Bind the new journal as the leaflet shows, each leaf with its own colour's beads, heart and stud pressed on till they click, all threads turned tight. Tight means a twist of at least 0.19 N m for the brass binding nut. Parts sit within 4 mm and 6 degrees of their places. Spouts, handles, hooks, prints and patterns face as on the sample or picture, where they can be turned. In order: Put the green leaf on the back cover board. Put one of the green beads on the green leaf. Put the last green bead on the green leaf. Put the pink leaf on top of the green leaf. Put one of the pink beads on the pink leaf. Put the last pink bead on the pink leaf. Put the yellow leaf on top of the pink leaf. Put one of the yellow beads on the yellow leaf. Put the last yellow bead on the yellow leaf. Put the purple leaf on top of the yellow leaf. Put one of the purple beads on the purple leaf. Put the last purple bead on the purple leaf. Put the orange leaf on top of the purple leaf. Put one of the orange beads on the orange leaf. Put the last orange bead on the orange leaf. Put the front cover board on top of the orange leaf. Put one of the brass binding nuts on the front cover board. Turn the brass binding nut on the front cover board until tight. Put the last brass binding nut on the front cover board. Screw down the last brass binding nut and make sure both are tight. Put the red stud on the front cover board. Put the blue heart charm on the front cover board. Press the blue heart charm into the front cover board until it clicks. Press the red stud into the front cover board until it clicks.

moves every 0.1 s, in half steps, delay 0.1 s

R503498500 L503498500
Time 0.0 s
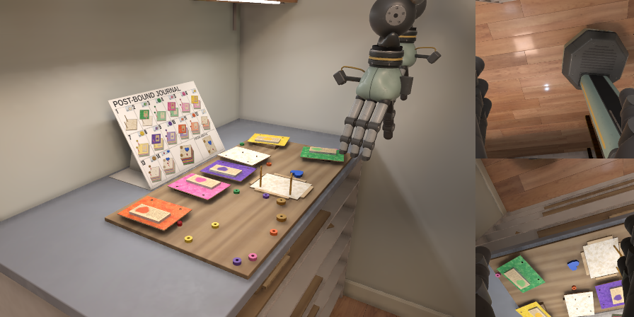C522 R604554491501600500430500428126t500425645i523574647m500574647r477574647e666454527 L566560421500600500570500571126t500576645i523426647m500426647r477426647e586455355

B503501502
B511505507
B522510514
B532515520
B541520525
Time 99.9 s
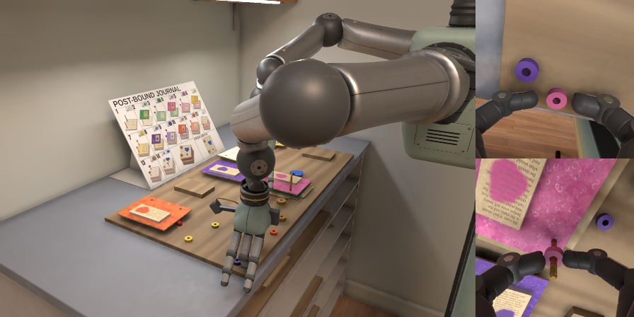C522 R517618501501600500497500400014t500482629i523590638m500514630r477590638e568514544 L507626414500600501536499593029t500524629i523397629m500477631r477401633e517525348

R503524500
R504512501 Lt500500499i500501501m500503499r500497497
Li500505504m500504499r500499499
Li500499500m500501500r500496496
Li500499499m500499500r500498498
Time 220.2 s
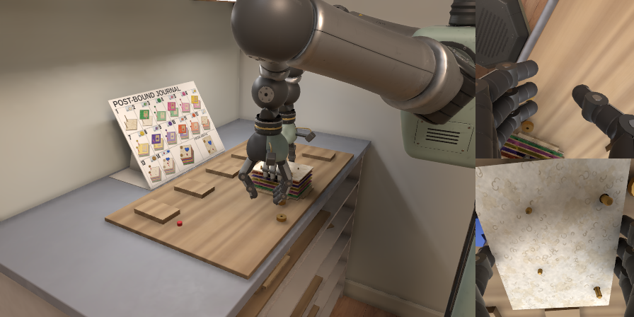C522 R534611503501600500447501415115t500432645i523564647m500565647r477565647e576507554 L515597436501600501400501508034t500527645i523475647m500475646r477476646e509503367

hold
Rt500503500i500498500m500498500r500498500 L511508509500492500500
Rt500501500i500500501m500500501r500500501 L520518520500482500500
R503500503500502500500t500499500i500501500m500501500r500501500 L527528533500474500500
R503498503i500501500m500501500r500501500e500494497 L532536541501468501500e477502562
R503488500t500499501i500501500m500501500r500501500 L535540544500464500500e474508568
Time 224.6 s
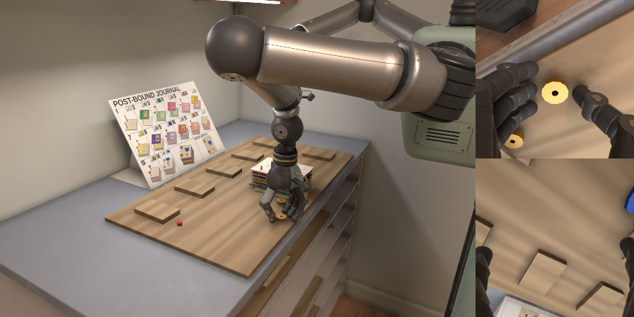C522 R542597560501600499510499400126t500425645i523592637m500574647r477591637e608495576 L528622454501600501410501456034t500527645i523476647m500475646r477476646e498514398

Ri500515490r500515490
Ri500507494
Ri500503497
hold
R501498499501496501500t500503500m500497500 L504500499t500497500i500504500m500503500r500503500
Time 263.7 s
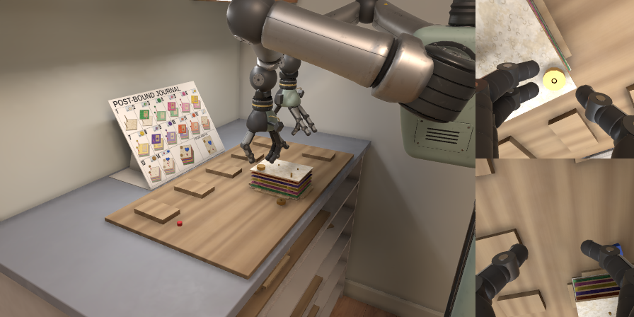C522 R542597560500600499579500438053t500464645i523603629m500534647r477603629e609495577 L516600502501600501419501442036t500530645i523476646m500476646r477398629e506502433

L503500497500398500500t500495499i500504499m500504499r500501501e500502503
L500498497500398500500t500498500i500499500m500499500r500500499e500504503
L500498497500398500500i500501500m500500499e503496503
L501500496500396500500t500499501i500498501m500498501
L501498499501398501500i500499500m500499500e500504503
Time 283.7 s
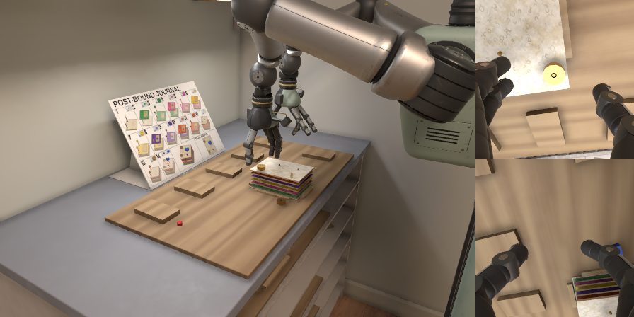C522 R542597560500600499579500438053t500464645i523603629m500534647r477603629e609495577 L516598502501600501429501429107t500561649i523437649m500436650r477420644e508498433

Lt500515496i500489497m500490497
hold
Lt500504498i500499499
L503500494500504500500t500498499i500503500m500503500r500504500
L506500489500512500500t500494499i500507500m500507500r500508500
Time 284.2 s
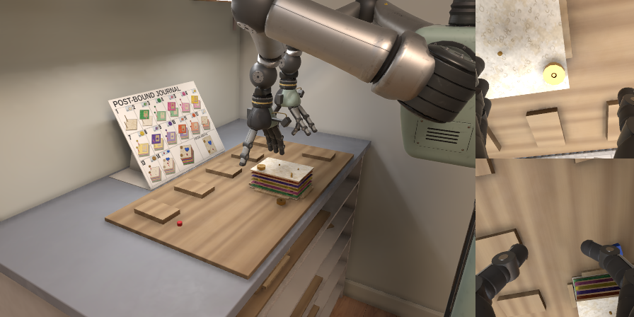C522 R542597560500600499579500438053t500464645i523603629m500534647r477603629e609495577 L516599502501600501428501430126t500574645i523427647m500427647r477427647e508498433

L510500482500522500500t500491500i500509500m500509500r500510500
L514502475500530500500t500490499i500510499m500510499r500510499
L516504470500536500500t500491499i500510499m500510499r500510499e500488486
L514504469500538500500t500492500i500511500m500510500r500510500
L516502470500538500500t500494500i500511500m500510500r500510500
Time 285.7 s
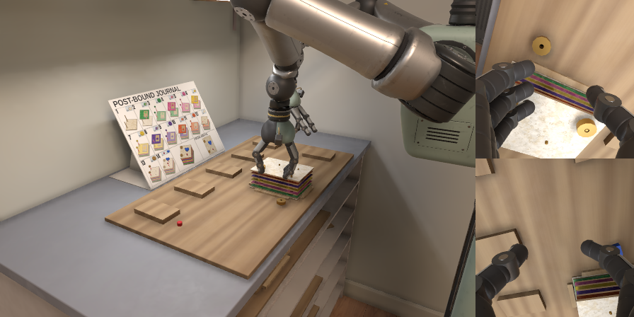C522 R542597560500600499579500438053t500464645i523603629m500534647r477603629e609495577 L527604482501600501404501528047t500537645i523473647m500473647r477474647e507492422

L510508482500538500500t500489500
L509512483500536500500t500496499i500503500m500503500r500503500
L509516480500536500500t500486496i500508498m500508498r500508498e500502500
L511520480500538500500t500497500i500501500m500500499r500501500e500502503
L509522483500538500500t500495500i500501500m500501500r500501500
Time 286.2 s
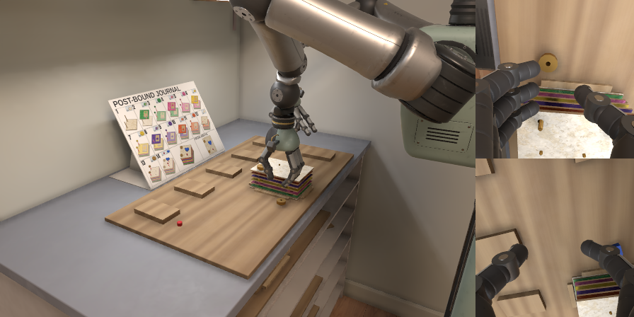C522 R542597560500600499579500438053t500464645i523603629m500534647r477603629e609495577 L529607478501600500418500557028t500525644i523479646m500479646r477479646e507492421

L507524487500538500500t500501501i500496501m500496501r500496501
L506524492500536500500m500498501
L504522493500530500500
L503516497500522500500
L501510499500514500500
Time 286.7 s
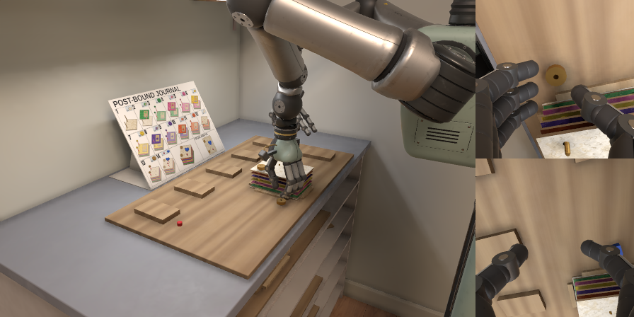C522 R542597560500600499579500438053t500464645i523603629m500534647r477603629e609495577 L530614476501600500438501579032t500526645i523476646m500476647r477476647e506495423

hold
hold
hold
L501518499
L501536499
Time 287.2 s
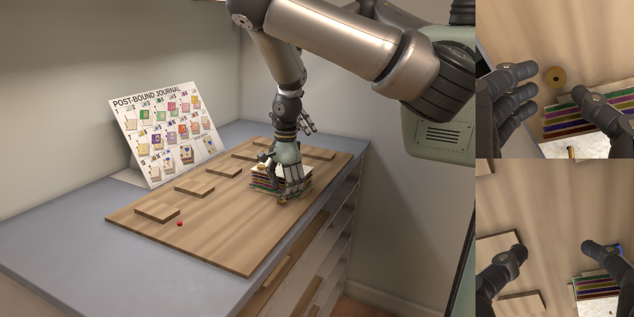C522 R542597560500600499579500438053t500464645i523603629m500534647r477603629e609495577 L530616476501600500440501580032t500526645i523476647m500476647r477476647e505497424

L500538497
L500526497503500500500
L503514497e494522500
hold
hold
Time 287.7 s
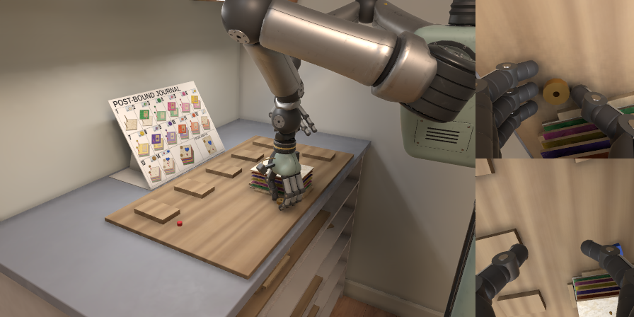C522 R542597560500600499579500438053t500464645i523603629m500534647r477603629e609495577 L530622476501600501440500580032t500526645i523476646m500476647r477476647e504502425

hold
Lm500499500
hold
Lt500497500i500503500m500504500r500504500
L501500499499502501500t500496500i500505500m500505500r500505500
Lt500496500m500505500r500505500
L500500500t500496500i500505500m500504500r500505500
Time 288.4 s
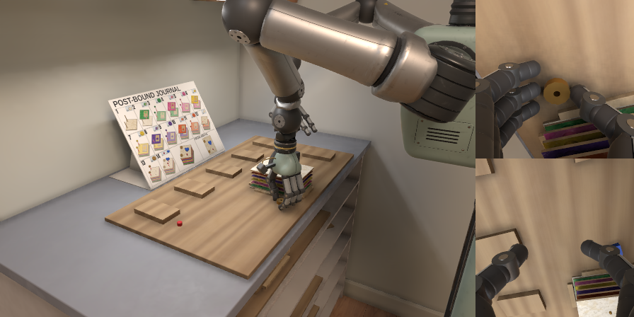C522 R542597560500600499579500438053t500464645i523603629m500534647r477603629e609495577 L530622476501600500441500581025t500523645i523479647m500480647r477479647e504502426

Lt500499500i500501500m500501500r500501500
Lt500495499i500502499m500503499r500503499
Lt500492498i500503499m500505499r500504499
L501500499t500490496i500504498m500506498r500505498
Lt500492497i500503499
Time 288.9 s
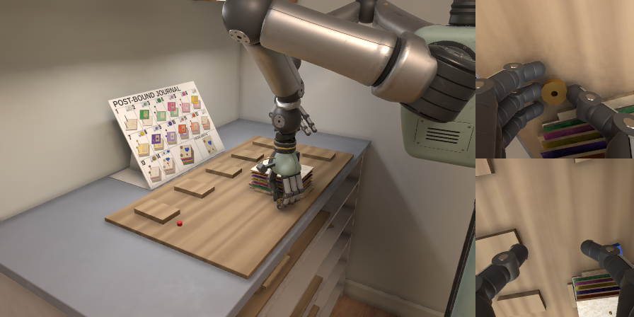C522 R542597560500600499579500438053t500464645i523603629m500534647r477603629e609495577 L530622476501600500441500581020t500518644i523484645m500480647r477485645e504502426

Lt500492497i500503499m500508498r500503499
Lt500493498m500509498
Li500502500
L501496499
L501490499
L501482499
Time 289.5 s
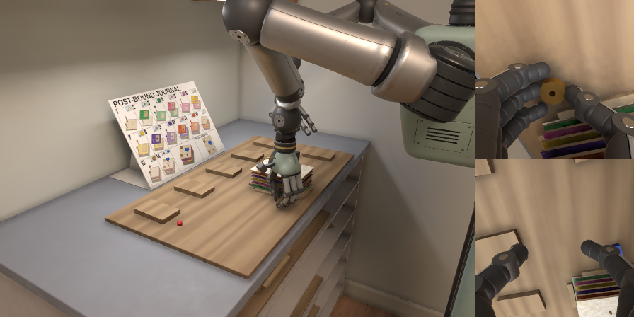C522 R542597560500600499579500438053t500464645i523603629m500534647r477603629e609495577 L530621476501600500441500581020t500518644i523487645m500480647r477487645e504501426

L503474497m500511496r500501500
L501468499
L500466500t500495499m500511497
L501472499r500500501
Lt500495499
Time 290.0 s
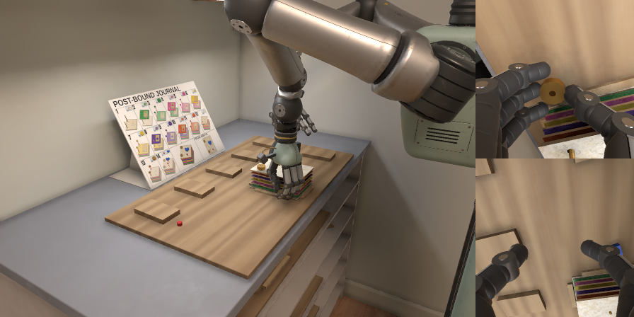C522 R542597560500600499579500438053t500464645i523603629m500534647r477603629e609495577 L530613476501600500441500581020t500518644i523487645m500480647r477487645e505496423

Lt500495499i500499501m500508498r500499501
Lt500497499m500507498r500499500
Lt500498499i500498501m500506498r500498500
Lt500499500
Lt500499500i500498501m500505499r500498501
Lt500499500r500498501
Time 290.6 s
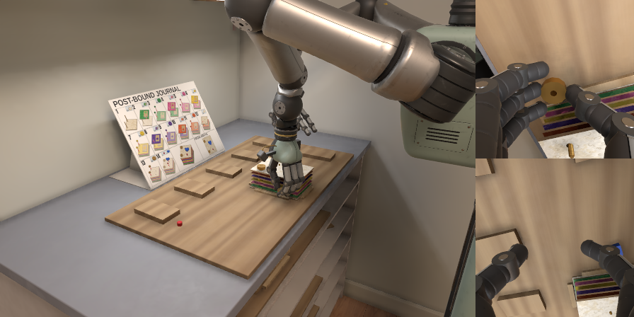C522 R542597560500600499579500438053t500464645i523603629m500534647r477603629e609495577 L530614476501600500441500581021t500520645i523485646m500481647r477486646e505496423

L501500499i500499500
Li500499500m500504499
hold
L501498499t500499499m500503499
L501494499500498500500i500499500r500499500
L503480500500492500500
L506462503500484500500t500497500m500504499
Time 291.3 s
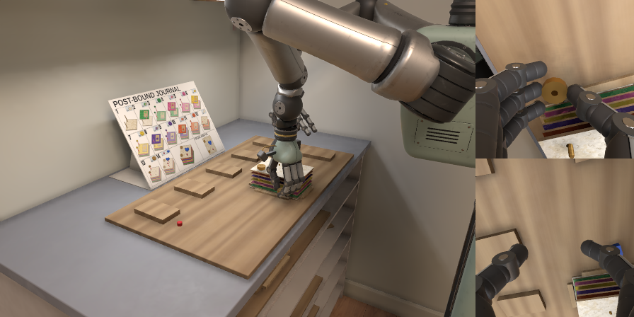C522 R542597560500600499579500438053t500464645i523603629m500534647r477603629e609495577 L530613476501600500440501580022t500521645i523483646m500481647r477484646e505496422

L513446516500474500500t500494498i500502499m500506498r500502499
L521440530500468500500t500492498i500503499m500507498r500503499
L528446540500466500500t500493498e520472523
L531458543500468500500t500495498e520478531
L527472535501474499500t500496499m500506498e514488526
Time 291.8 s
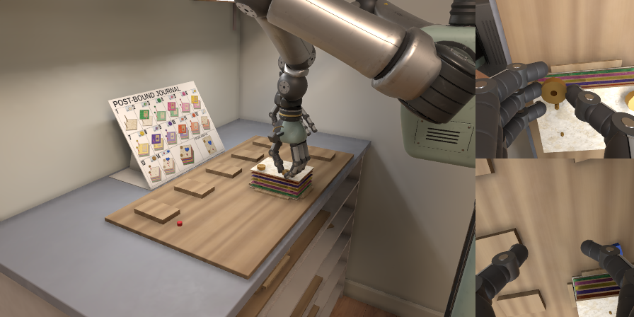C522 R542597560500600499579500438053t500464645i523603629m500534647r477603629e609496577 L535599483501600500421501561020t500519645i523485646m500481647r477486646e510488426

L520480526501482499500t500498499i500499500m500505498r500499500
L511490511t500499500
L504496501500498500500i500498501r500498501
hold
Lt500496498i500500501m500506498r500500501
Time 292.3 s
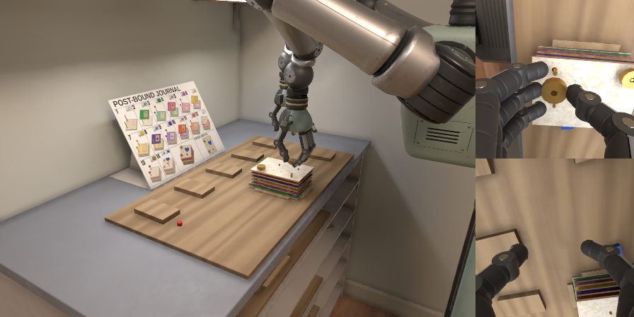C522 R542597560500600499579500438053t500464645i523603629m500534647r477603629e609496577 L538596488501600500415501552021t500520645i523484646m500481647r477485646e511487429

L501502499t500497499m500505499
L500512497m500504499
L500522497t500498500
L500520497t500499500i500499500r500499500
L500516497501500501500m500504499
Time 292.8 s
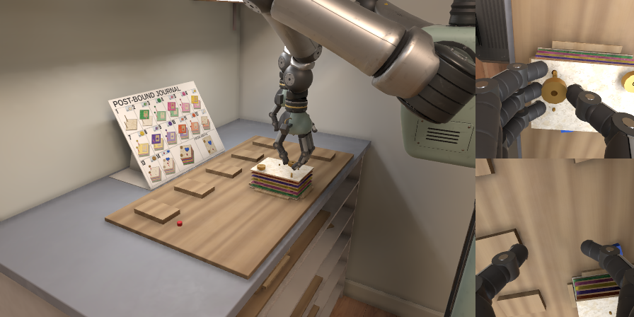C522 R542597560500600499579500438053t500464645i523603629m500534647r477603629e609496577 L538600489501600500415501552022t500520645i523484647m500481647r477485647e510490430

L501514496
L503512497m500503499
L501510499
L500512497
L500512497
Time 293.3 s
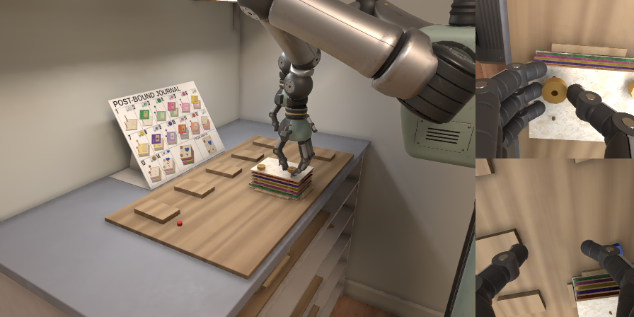C522 R542597560500600499579500438053t500464645i523603629m500534647r477603629e609496577 L538603488501600501415500552022t500521645i523483647m500481647r477484647e510492432

L501510499r500499500
L501506499
hold
hold
L501498496500546500500
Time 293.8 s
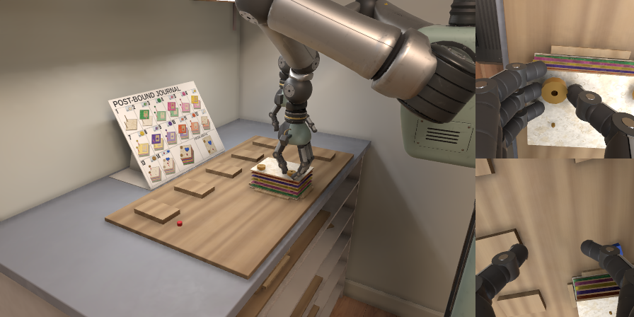C522 R542597560500600499579500438053t500464645i523603629m500534647r477603629e609495577 L538605488501600501415500552022t500521645i523483647m500481647r477483647e509493432

L501500496500592500500e511482506
L501500499500606500500
L501498499501608501500
L503498497501608501500t500498499
L503500497500610500500r500501499e517478511
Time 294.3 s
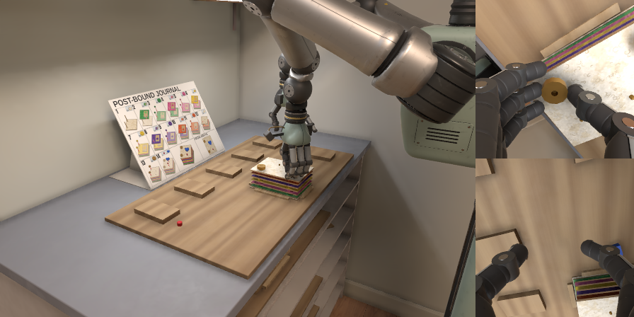C522 R542597560500600499579500438053t500464645i523603629m500534647r477603629e609495577 L538605488501600501482499598022t500521645i523483647m500481647r477483647e512489434

L500500497499610501500
L501498496500608500500t500496499m500504499
L501498496500608500500t500494498i500502499m500505499r500502500
L501500496500608500500t500493498m500506499e517482509
L501498496501608501500t500493498i500502499
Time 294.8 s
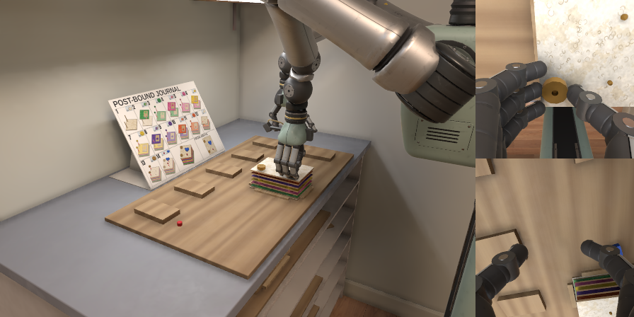C522 R542597560500600499579500438053t500464645i523603629m500534647r477603629e609495577 L538606488501600500574499567021t500520645i523484646m500481647r477485646e517483436

L501498496500610500500t500494498
L500498497500610500500t500495499m500505499e500500500
L500500497500610500500t500497499i500499500m500505498r500499500
L499500496500608500500t500498499m500504498
L500498497500600500500i500498501m500504499
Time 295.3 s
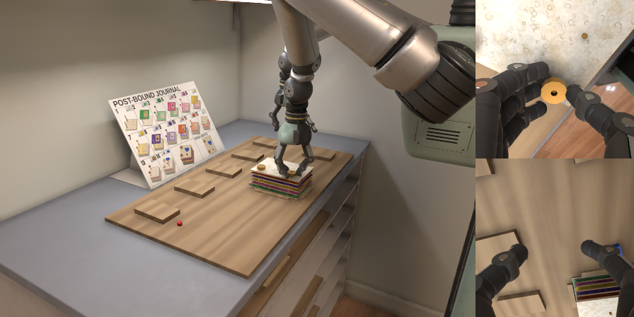C522 R542597560500600499579500438053t500464645i523603629m500534647r477603629e609495577 L538606488501600501596499471021t500520645i523485646m500481647r477485646e520480437

L500498497500564500500m500503499r500499500
L500500497500522500500t500495499i500501500m500505499r500501500
hold
Lt500494498
L500498497t500495499
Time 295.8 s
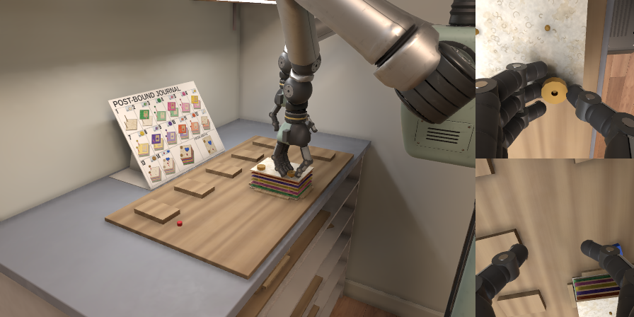C522 R542597560500600499579500438053t500464645i523603629m500534647r477603629e609495577 L538606488501600500578499437021t500520645i523485646m500481647r477486646e521479438

Lt500497499i500499500m500504499r500499500
hold
Lt500498499r500498500
Lm500503499
Lm500504499
Lt500496499m500505499r500501500
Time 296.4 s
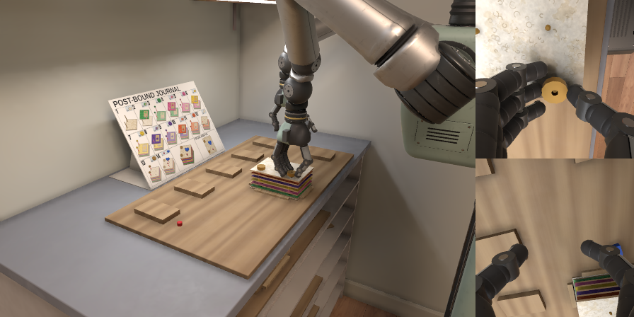C522 R542597560500600499579500438053t500464645i523603629m500534647r477603629e609496577 L538606488501600500578500438022t500521645i523484646m500481647r477484646e521479438

Lt500494498i500501499m500506498
Lt500493498i500502500r500502500
hold
L500498497500502500500t500496499i500501500m500503499
L500498497500506500500t500499500i500499500m500501500r500499500
L500500497500502500500t500501500m500499500
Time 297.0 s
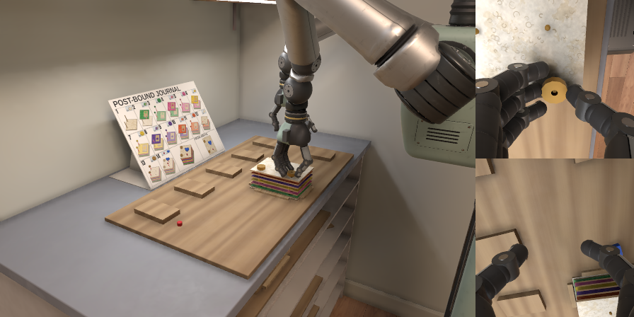C522 R542597560500600499579500438053t500464645i523603629m500534647r477603629e609496577 L538605488501600500577499436022t500520645i523485646m500481647r477486646e521479438

L500500497501488501500t500501500i500498500r500498500
L500498497501466501500t500502500i500498500m500499500r500498500
L501498496500432500500i500497500m500499500r500497500
L503500497501406499500t500505500i500495500m500496500r500495500
L501500499500396500500i500494500m500495499r500493500e483518494
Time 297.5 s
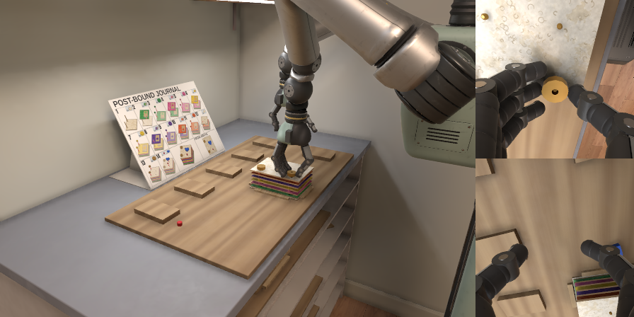C522 R542597560500600499579500438053t500464645i523603629m500534647r477603629e609496577 L538606488501600500595500468025t500522645i523483646m500479647r477483646e518481436

L501498499500396500500i500494501
L503498500500394500500m500498500
L503498497500394500500r500498500
L500498497500396500500e487518496
L500498497500394500500
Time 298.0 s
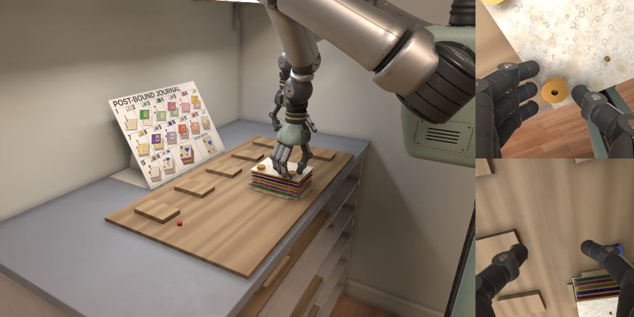C522 R542597560500600499579500438053t500464645i523603629m500534647r477603629e609496577 L538605488501600500579499561034t500526645i523476647m500475647r477476646e514486434

L501498499500394500500
L501500499500396500500
L500500497500396500500e489518497
L500498497500394500500
L501498499500396500500
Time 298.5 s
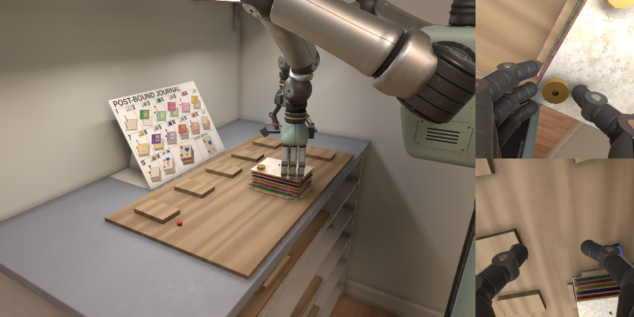C522 R542597560500600499579500438053t500464645i523603629m500534647r477603629e609495577 L538605488501600500482500598034t500527645i523476647m500475647r477476646e510492433

L503500497499394501500
L501500499499394501500e492518500
L501498499500396500500
L503498497500396500500
L503498497500394500500e490520496
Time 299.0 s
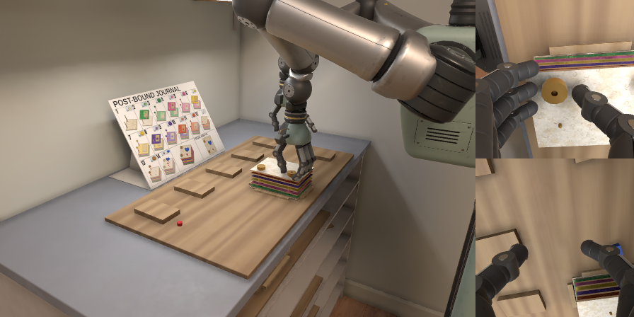C522 R542597560500600499579500438053t500464645i523603629m500534647r477603629e609496577 L538605488501600500412501548034t500527645i523476647m500475647r477476646e507497431

L500500497500394500500
L501498499500394500500
L501498499500394500500e493518499
L501498499500394500500
L501500499500394500500
